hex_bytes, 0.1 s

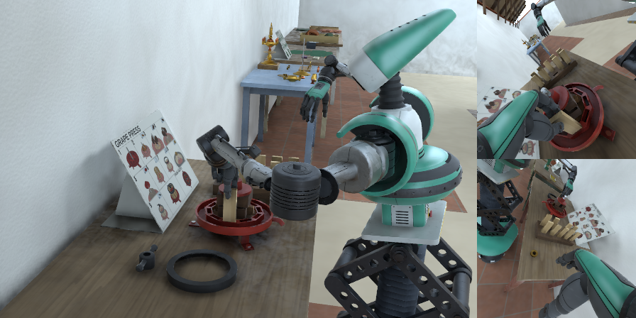R 332 487 2017, 0 100 1, -64 1 -77, 95, tips 15 -9 124, 21 100 126, 4 102 125, -13 103 121, -28 102 104. L -4 547 1341, 3 99 10, -23 10 -97, 9, tips 15 -39 125, 23 -64 127, 4 -63 126, -10 -40 67, -22 -39 60. Base. Camera 697, 1 32 95, 100 -4 0

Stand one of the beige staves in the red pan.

800800800800800800031800800800800800800800800800800800800800800800800800800800800800E278098148038017F18018007F0801800800800800800800800800800
